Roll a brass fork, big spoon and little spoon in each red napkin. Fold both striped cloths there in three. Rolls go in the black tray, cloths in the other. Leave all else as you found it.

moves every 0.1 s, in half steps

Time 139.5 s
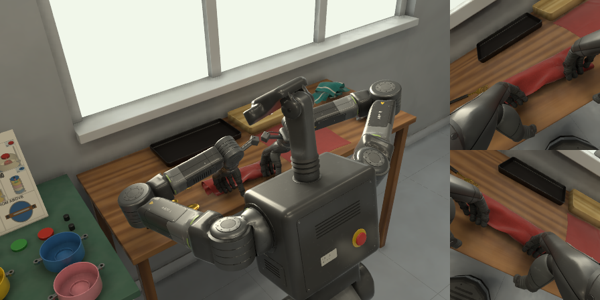C534 R527728549496595469449525583052t515513624i521580626m504580625r487581622l472583609e619663557 L497728532529595490550476417052t515487625i521420626m504420625r487419622l472417609e430690471

R496482501 L501482504499500499500
R493480507 L498480510
R490482509 L495484515
R487488515e487486504 L489488518
R485492516 L488494519e501490501
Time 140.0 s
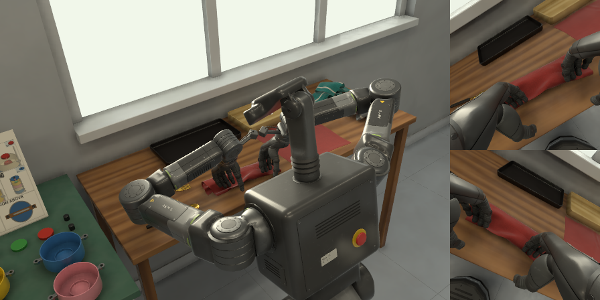C534 R525725551496595469450525583052t515513624i521580626m504580625r487581622l472583609e618661557 L496725535530595489550475417052t515487625i521420626m504420625r487419622l472417609e431688473

R485494516 L486494521
R485494516 L486496521
R487502515 L488500519
R488506514 L489504518
R491512508 L494510511
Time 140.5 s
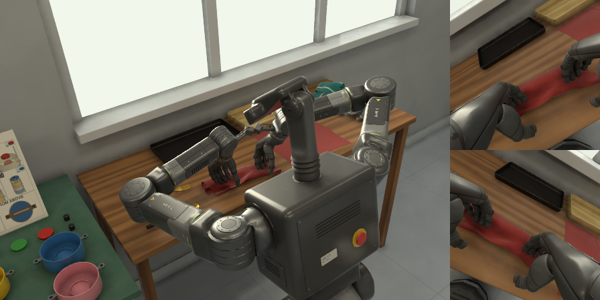C534 R522725556496595469449525583052t515513624i521580626m504580625r487581622l472583609e614660558 L493725540530595489550475417052t515487625i521420626m504420625r487419622l472417609e432687473

R496512504 L496514504
R499512501 L499512501
R500508500 L497510500
R499504499
hold
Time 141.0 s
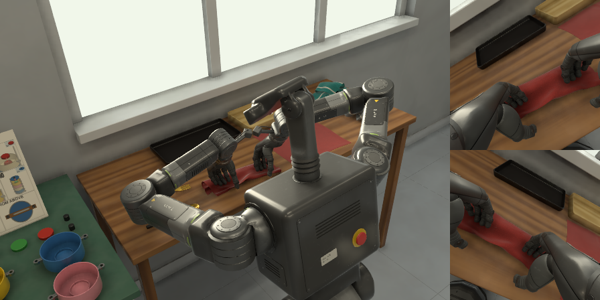C534 R521728557496595469450525583052t515513624i521580626m504580625r487581622l472583609e614661558 L492728542530595489550475417052t515487625i521420626m504420625r487419622l472417609e432689473

L500498497
R500498497
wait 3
R500500497 L500500497m500499500
hold
R500500497 L500502497
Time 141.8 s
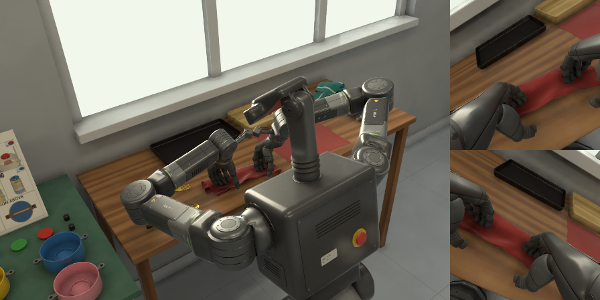C534 R521728557496595469449525583052t515513624i521580626m504580625r487581622l472583609e614661558 L492728541530595489550475417052t515487625i521420626m504420625r487419622l472417609e432689473

R499500496
L502500496
R503500492 L503500492
R506500489 L506500489
R508498488 L506500489
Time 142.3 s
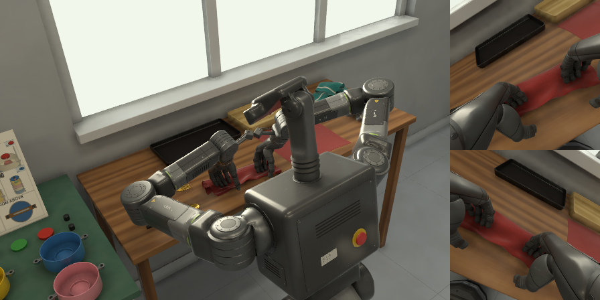C534 R522729556496595469449525583051t515513624i521580626m504580625r487581622l472583609e614662558 L493729541530595489550475417052t515487625i521420626m504419625r487419622l472417609e432689473

R505498488 L508498488
R505498488 L508500488
R506500486 L506500486
R508500488 L506500486
R506500486 L508500488m500501500
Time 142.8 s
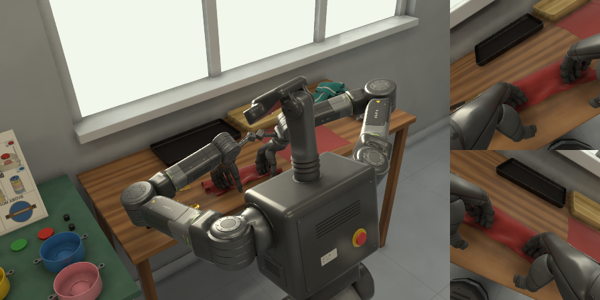C534 R523729553496595469450525583051t515513624i521580626m504580625r487581622l472583609e615662558 L495729538530595489550475417052t515487625i521420626m504419625r487419622l472417609e432690473

R506500486 L508500488
R506500486 L508500488
R506500486 L506500486
R506500486 L506502486
R506500486 L508502488
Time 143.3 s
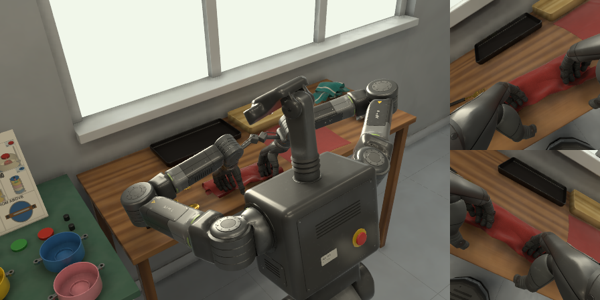C534 R525729550496595469449525583051t515513624i521580626m504580625r487581622l472583609e617663557 L497730535530595489550475417052t515487625i521420626m504420625r487419622l472417609e432690473

R506500489 L508502488
Lm500499500
R502500496500500500500m500501500
hold
Lr500499500
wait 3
R500500494 L502500496
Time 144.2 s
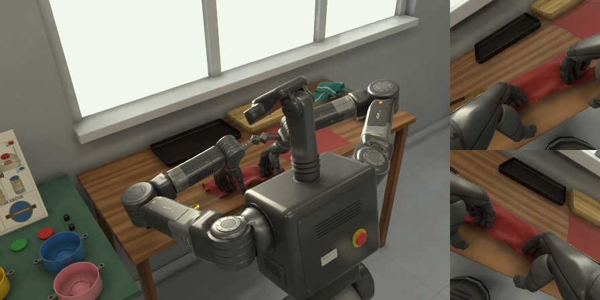C534 R526730549495595469449524583052t515513624i521580626m504580625r487581621l472583609e618663557 L498730534529595490550475417052t515487625i521420626m504420625r488419621l472417609e432690473

R503500492r500501500 L503500492m499499501
R506498489m499501501 L506500489
R508498488 L506498486
R506498486 L508498485
R508498485 L506498486
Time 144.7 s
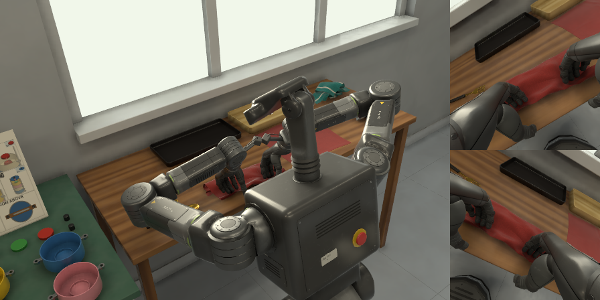C534 R527729547495595469449524583052t515513624i521580626m504581626r488581621l472583609e619663557 L499729532529595489550475417052t515487625i521420626m503419626r488419622l472417609e432691473

R508498485r500499500 L508498488
R508498488 L508498488
R508498488m500499500 L508498488m501501500r500501500
R508496488 L506496486
R506496486 L506496486
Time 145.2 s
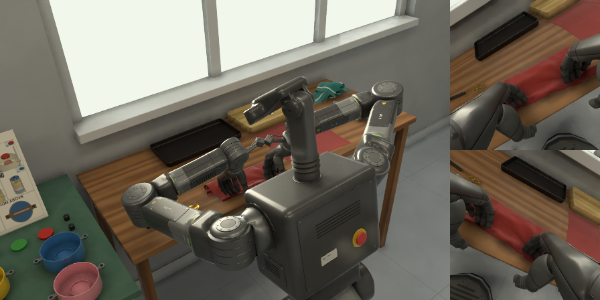C534 R529729544496595469450525583052t515513624i521580626m503581626r488581621l472583609e620664556 L501729529530595489550475417052t515487625i521420626m504420626r488419622l472417609e432691473

R506498486 L506498486
R506500486 L508500488
R506500486 L508500488
R506500486 L508500488
R506500486m501500500 L508500485
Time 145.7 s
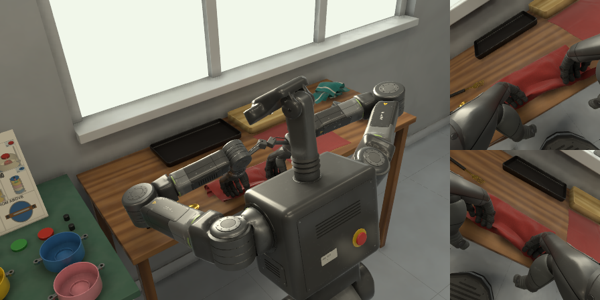C534 R531729541495595469449525583052t515513624i521580626m503580626r488581621l472583609e622664555 L502729527530595489550475417052t515487625i521420626m504420626r488419622l472417609e432691473

R506500489 L508500488
R503500492
hold
Rm500500499 Lm499500500
hold
Lm499499500
Rr500501500
R500496497m500500501 L499496496
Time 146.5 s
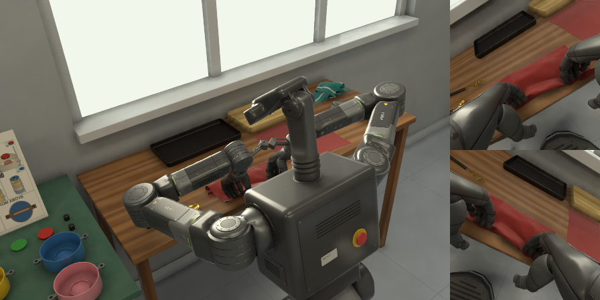C534 R532730540496595469450525583051t515513624i521580626m504580625r488581621l472583609e622664555 L504730526530595489550475417052t515487625i521420626m504420625r488420622l472417609e433692473

R500488497 L499490496m500499500r500499500
R500478497 L500480497
R500470497 L500470497
R497468503503500500500t500499500i500502500m500501500r500501500l500501500 L499468501503500500500t500501500i500499500m501499500r500499500l500499500
R489472515507502505500 L489472512507500505500
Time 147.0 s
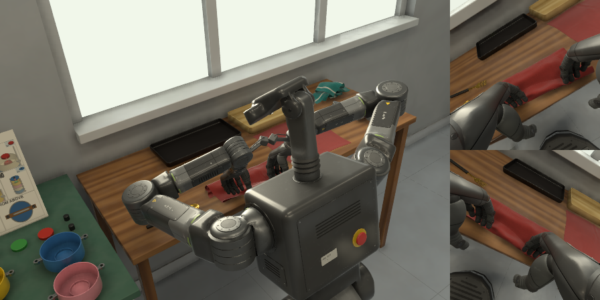C534 R532725540495595469450524583052t515513624i521580626m504580626r488581621l472583609e623663555 L503725526530595490550475417052t515487625i521420626m504419625r488419622l472417609e433689474

R480480526511502506500t500497500i500503500m500503500r500502500l500502500 L480480523511500506500t500503500i500497500m500498500r500498500l500497500
R476488533511502506500 L476488530511500506500i500498500l500498500
R477492534511500506500t500497500i500503500m500503500r500503500l500502500 L474492531511500506500t500503500i500497500m500497500r500497500l500497500
R477494534511500506500i500502500 L474494531511502506500m500498500
R477492534512500508500t500497500i500502500m500503500r500503500l501501500 L476492530512502508500t500503500i500497500m500497500r500497500l500498500
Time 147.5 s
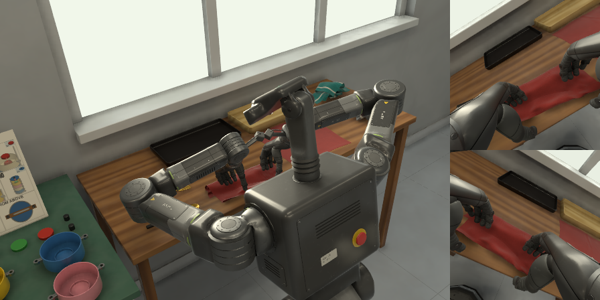C534 R526722549490597478449514585059t515510624i521584626m504584625r488585621l472586609e621662555 L498722533524597498551485415059t515490625i521416626m504416625r488416622l472413609e432687473

R476492533512502508500l500502500e488494505 L474492531512502508500
R477492534512502508500t500497500i500503500m500503500r500502500l501501500 L474492531514500506500t500503500i500497500m500497500r500497500l500498500
R479494533511502506500i500502500 L474494531512500505500r500498500
R477494534511500506500t500497500i500503500m500502500r500503500l500502500 L476494530512500508500t500503500i500497500m500497500r500497500l500498499e496492496
R476496533512500508500 L476496530512500508500e496492496
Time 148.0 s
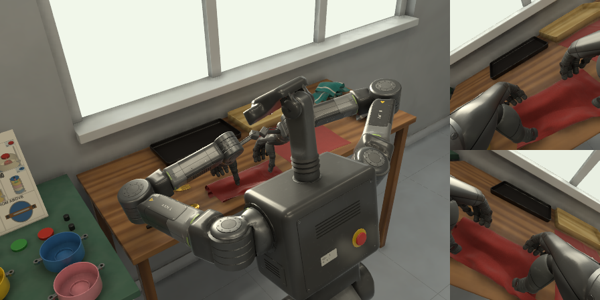C534 R521721557485598487450504586065t515507624i521587626m504587625r487587621l473588609e618662557 L492721541519598507551496414065t515493625i521413626m504413625r488412622l472410609e430686472

R479502530511502506500t500498500i500502500m500502500 L479502527511500506500t500502500r500498500l500498499
R483514523r500501500l500502499 L482516522
R488520516t500499500i500501500r500501500 L487520515t500501500i500499500m500499500
R492520510 L492518510
R496512504 L497512503
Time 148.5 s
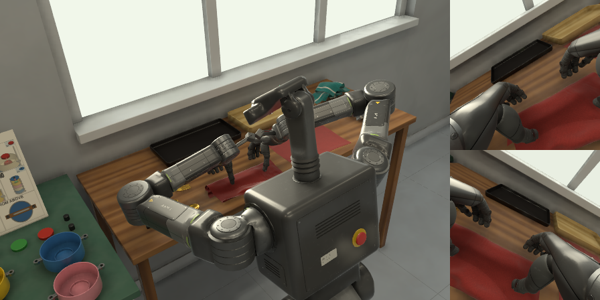C534 R516724564482598492450498587069t515504624i521589626m504589625r487590621l473589609e615664558 L487724548516598512551503414070t515495625i521411626m504410625r487410622l473412610e430688471

hold
L499500499
hold
hold
R500500497l499503499 L500500497
R500502497i500501500r500499500l499502499 L500502497t500499500i500501500m500501500r500501500l500497499
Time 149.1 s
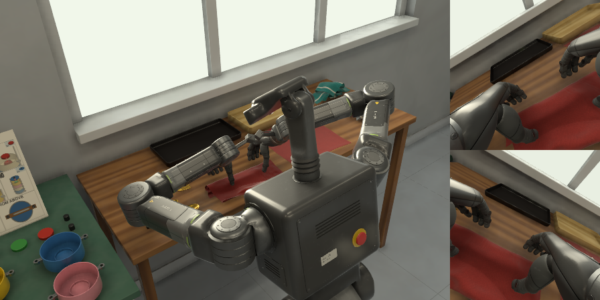C534 R516725565481598492450498587070t515504624i521589626m504589625r487590621l473588609e615664558 L487725548516598512551503414070t515495625i521410626m504410625r487410622l473412610e430688471

R499504499t501505500i500498500m500499500 L499504499t501496500
R499506499503498500500t500502500i500499500m500498500r500498500l500501500 L499504499t500499500m500502500r500502500l500498499
R499508499t500503500m500499500 L499506499t500498500m500501500
R499508499t500507500i500497500m500497500r500498500 L500508500501502501500t500494500i500504500m500503500r500502500l499500500
R499508499t500501500i500501500m499500500 L500508500t500501500i500499500m501500500
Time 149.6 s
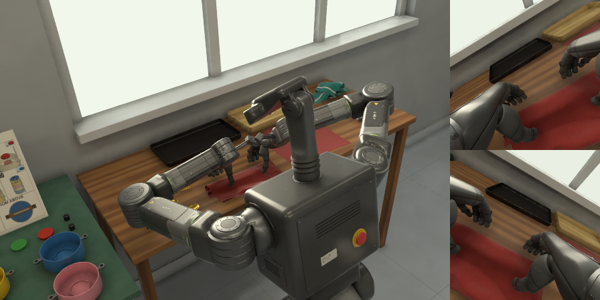C534 R516727565481598493449497586065t515507624i521588626m504588625r487588621l473589609e615665559 L487727548516598512551503414066t515493625i521411626m504412625r487412622l474413610e430690471

R499508499t500505500i500498500m500498500r500498500l500499500 L499508499t500497500i500502500m500502500r500502500l499499499
R499510499t500498500i500498500 L499510499t500501500m500502500l499498499
R497508500t500499500i500498500m500497500r500498500 L497510500t500497500i500501500m500501500r500502500l500499499
R499508499i500498500m500498500l499500500 L499508499t500493500i500503500m500502500
R499506499l500499500 L499506499t500501500i500499500m499500500l499498499
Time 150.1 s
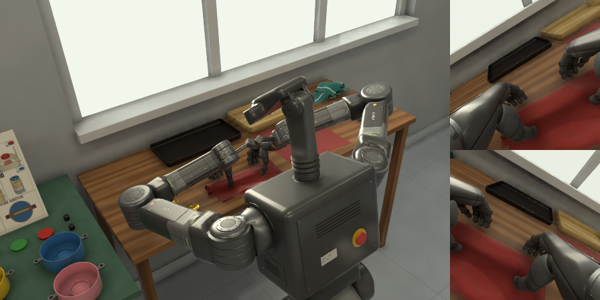C534 R515730565481598493449497586060t515510624i521586626m504585625r487586621l473588609e614667559 L487730549515598513550503413061t515490625i521414626m504414625r488414622l473416611e430691471

R499506499t500504500r500495500l500494500 L500504497t500497500i500502500m500502500r500505500l499501499
Rt501500500r500499500l500499500 L499504499t500503500m500501500r500501500l499497498
Rt500499500 Ll499496498
Rt500498500 Lr500498500l499494498
hold
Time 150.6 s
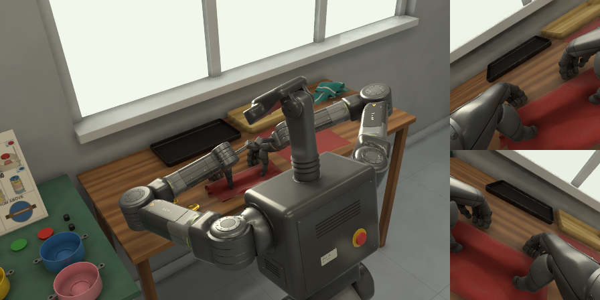C534 R515731565481598493449497586059t515510625i521584626m504584626r487584621l472587609e614667559 L487731549515598513550503413059t515490625i521416626m504416625r488416622l473417611e430692470

R500498497 Ll499496498
Ll499496498
Rr500497500l500496500 Li500499500r500503500l499498498
Rt500505500i500498500m500498500r500495500l500495500 Lt500495500i500502500m500501500r500505500l499502498
Rt500502500r500498500l500499500 Lt500498500m500502500r500502500l500497499
Rt500502500i500499500m500499500r500497500l500498500 Li500501500m500501500r500503500l500500499
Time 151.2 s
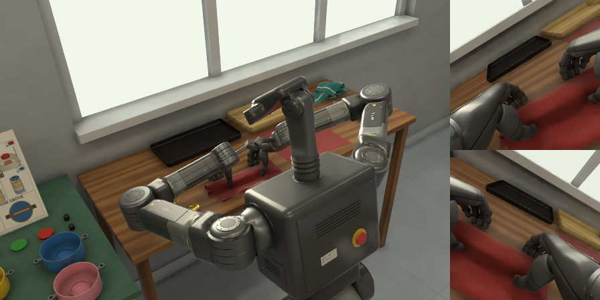C534 R515731565481598493450497586055t515512625i521583626m504583626r487581621l472583609e614667559 L487731549515598513550503413055t515487625i521417626m504417625r488419622l472415610e430692470

Rt500506500i500497500m500498500r500497500l500497500 Lt500495500i500503500m500503500r500503500l500503500
Rt500501500i500499500m500499500r500499500l500499500 Lt500499500i500500499m500501500r500501500l500503500
Rt500505500i500497500m500498500r500498500l500498500 Lt500495500i500503500m500502500r500502500l500503500
Rt500508499i500495499m500496499r500497500l500497500 Lt500499500m500502500r499500500l500501500
Lt500498499m500501500r500503500l500503500
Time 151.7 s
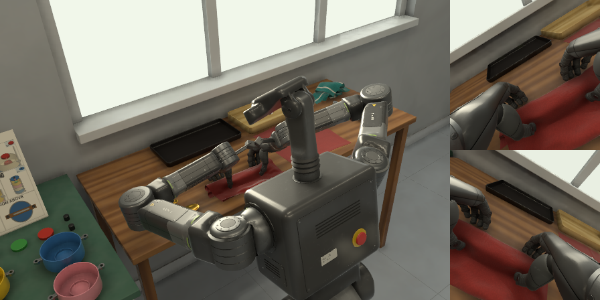C534 R515731565481598493450497586044t515519624i521578625m504579625r488577621l472579609e614667559 L487731549515598513550503413049t515484625i521420626m504420625r487422622l473420609e430692470

Rt500507499i500495500m500496500r500496500l500496500 Lt500494499i500504500m500503500r500503500l500503500
Rt500505499i500496500m500496500r500496500l500496500 Lt500498500i500505500m500505500l500502500
Rt500505499i500496500m500496500r500496500l500496500 Lt500498500i500502500m500501500r500503500l500503500
Ri500496500m500496500r500496500l500496500 Lt500494499i500504499m500502499r500503500l500503500
Rt500503500i500498500 Lt501491498i500505499m500502499r500504500l500504500
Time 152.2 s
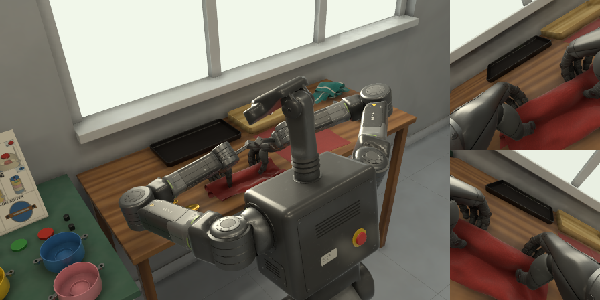C534 R515731565481598493449496586036t515523623i521574625m504575625r487572622l472573609e614667559 L487731549515598513550503413041t515479624i521424625m504423625r487426622l472425609e430692470

Rt500505500i500497500m500497500r500497500 Lr500503500
Ri500496499m500496499r500497500l500498500 Lt500493499m500502500
Rt500506499r500497500 Lr500501500
Rt500506499i500496499m500496499r500497500l500498500 Li500504500m500501500r500501500l500501500
L501498499t500496500m500502500r500502500l500502500
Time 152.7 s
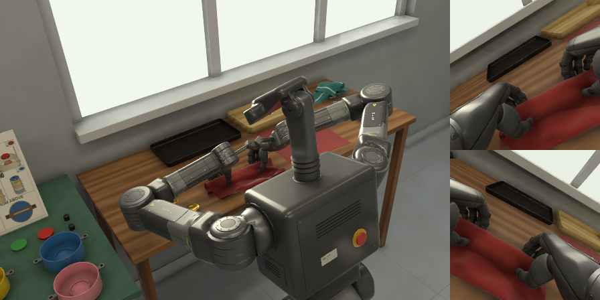C534 R515731565481598493449496586032t516525624i521572625m504574625r487569622l472571609e614667559 L487731549515598513550503413032t515473623i521427625m504425625r487429622l472427609e430692470

Ri500497500 Li500503500r500502500
Li500504499m500502500r500502500l500502500
Rt500505499i500497500m500497500 Lt501496499m500502500r500502500l500502500
Ri500496500 Lm500502500r500502500l500502500
Rr500498500 Li500503500
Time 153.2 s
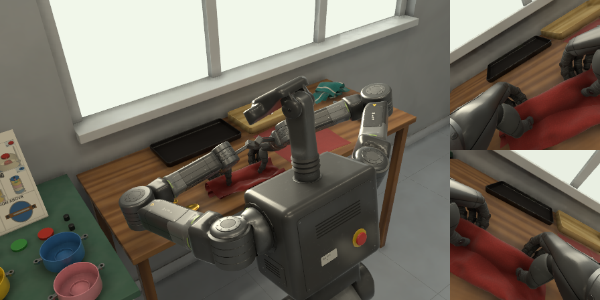C534 R515730566481598493449496586032t516526623i521572625m504573625r487569622l472570609e614667559 L487731549515598512550503413027t515471623i521429625m504429624r487432622l472430609e430692471

Rm500496499l500499500
Rt500506499 Lt500497500i500504500r500501500l500501500
Lm500501500
Lt500497500r500501500l500501500
Ri500496499m500496500l501499500 Lt500496499i500504499m500502500r500501500l500502500
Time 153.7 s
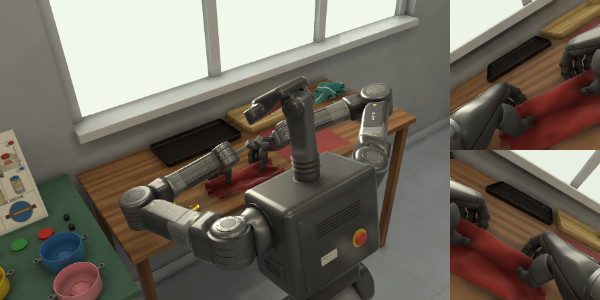C534 R515730566481598493449496586030t516527623i521571625m504573625r487568622l472569609e614667559 L487731549515598513550503413025t515470623i521431625m504430624r487433622l472431610e430692471

Lr500502500
Lt500496499
hold
Rr500499500
hold
hold
Lm500501500
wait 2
Ll500501500
Lt500496500i500504500
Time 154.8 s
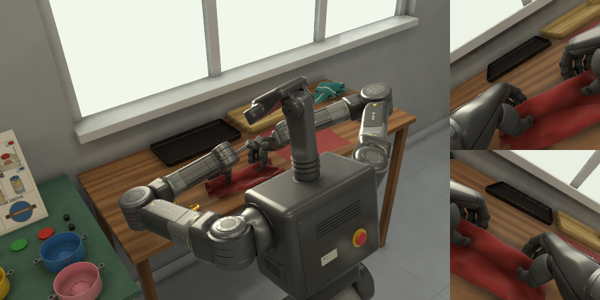C534 R515730566481598493449496586029t516527623i521571625m504572625r487567622l473568609e614667559 L487731549515598512550503413022t515469623i521431625m504432624r487435622l472433610e430692471

hold
Lr500501500
Lt500495499i500505499m500501500r500502500l501502500
Lm500502500
hold
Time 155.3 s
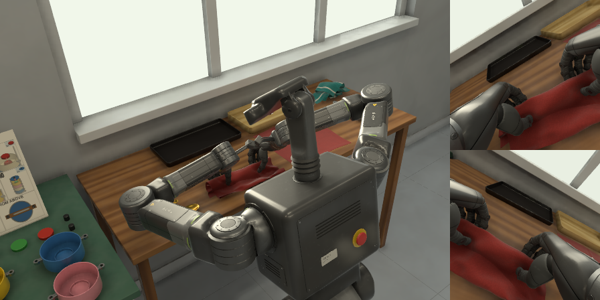C534 R515730566481598493449496586029t516527623i521571625m504572625r487567622l473568609e614667559 L487731549515598512550503413020t515468623i521432625m504433625r487437622l473435610e430692471

Lr500501500
Li499505499
Rt500507499i500495499m500496499 Lt501493498i499506499m500502500
R502506496499500499500 L499498499t501492498l500501500
R500502497496500498500t500504499i500497499 L499496499499500499500i500506499
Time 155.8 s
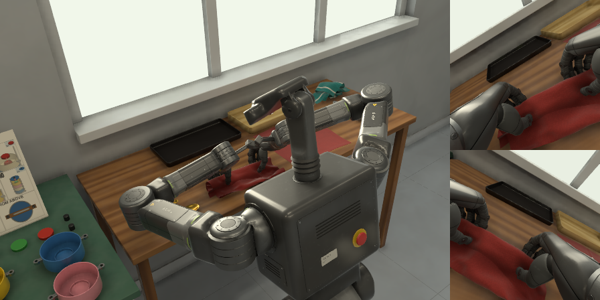C534 R515730566481598493449496586028t516528623i521570625m504572625r487567622l473568609e614667559 L487731549516598512550503413017t516465623i521433625m504434625r488438622l473436610e430692471

R500500497494500497500i500497500r500499500l500499500 L499492499497500497500r500501500
R500498497494500497500t499503500 L499490499496500496500t500494498i500506498m500502499l500501500
R500494497493500495500 L497488500494500497500
R499490499493500495500t500505500i499497500 L499486501494500497500i500506499r500501500
R499488499493500495500t500506499i499495499m500497500r500498500l500499500 L500486500494500497500m500501500
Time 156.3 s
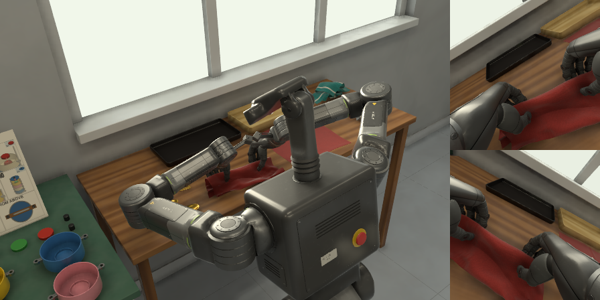C534 R515729566484598488449503586021t516532623i521567625m504568625r487566622l473567609e613665559 L487729549519598508550497413008t516460621i521439624m504436624r488439622l473437610e431690471

R499488499494500497500t500506498i500495499m500496500r500497499l500498500 L500486500494500497500
R499488499494500497500t500506498i500495499l500497500 L499488499494500497500r500501500l500501500
R497488500494500497500m500497500r500498500 L499488499494498497500t500498500i500502499m500501500
R497488500494500497500r500498500l500498500 L499490499494498497500i500502500
R499490499496500496500t500502500i500498500m500498500l500498500 L497490500497500497500m500501500r500501500l500501500
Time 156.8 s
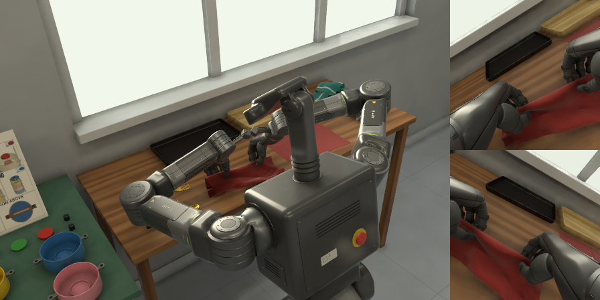C534 R515726566487598483450509586009t516539621i521562624m504564625r487562622l473564609e612664559 L487726549521598503551492414005t516459621i521440624m504437624r488440622l473438610e431689472

R499492499497500497500r500498500 L499492499497500497500t500498500m500501500e499490501
Rt500502500i500498500m500498500l500498500e494488500 L499494499i500502499m500502500r500502500l500502500
Rt500502500r500498500 Lt499507503i500499501m500499501l500502500
R501496499t500502500i500498500m500498500r500498500l500498500 Lt499503502i500502501m500503501r500506500l500506500
Rt500502500i500498500r500498500 Lt500501502l500506500
